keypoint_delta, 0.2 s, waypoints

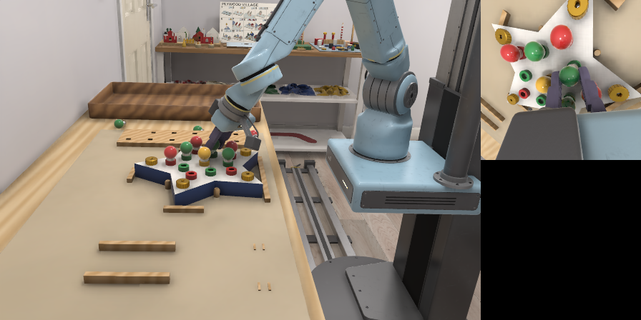R -51 338 899, -47 87 16, 58 17 79, 25. Base. Camera 1181, 1 38 92, 100 -3 0

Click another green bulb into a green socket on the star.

R498500499497499495507501507 B500500500
